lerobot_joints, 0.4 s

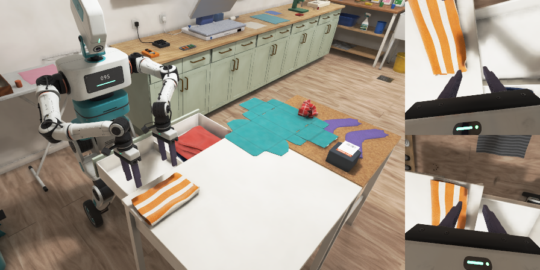R joints 78 21 -66 66 -114 96 126, 621 -162 233, 17 1 -99, -98 -5 -17, 63. L joints 96 4 -101 54 93 -80 -38, 614 32 232, 17 1 -99, -99 -3 -17, 65. Torso joints 322. Base. Camera 1423 -549 1099, -58 56 -59, 68 73 3
{"right_j1.pos": 78.4, "right_j2.pos": 21.5, "right_j3.pos": -65.5, "right_j4.pos": 66.0, "right_j5.pos": -114.4, "right_j6.pos": 95.8, "right_j7.pos": 126.3, "right_grip.pos": 49, "left_j1.pos": 96.4, "left_j2.pos": 4.1, "left_j3.pos": -100.7, "left_j4.pos": 54.2, "left_j5.pos": 93.5, "left_j6.pos": -79.5, "left_j7.pos": -38.1, "left_grip.pos": 51, "t1.pos": 321.8, "forward.pos": 0.0, "left.pos": 0.0, "turn_left.pos": 0.0}

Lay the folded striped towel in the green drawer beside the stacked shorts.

{"right_j1.pos": 79.6, "right_j2.pos": 15.1, "right_j3.pos": -66.8, "right_j4.pos": 48.9, "right_j5.pos": -116.1, "right_j6.pos": 89.5, "right_j7.pos": 117.7, "right_grip.pos": 52, "left_j1.pos": 90.9, "left_j2.pos": -9.6, "left_j3.pos": -99.3, "left_j4.pos": 24.4, "left_j5.pos": 93.3, "left_j6.pos": -79.1, "left_j7.pos": -53.9, "left_grip.pos": 51, "t1.pos": 321.9, "forward.pos": -0.1, "left.pos": 0.0, "turn_left.pos": 0.0}
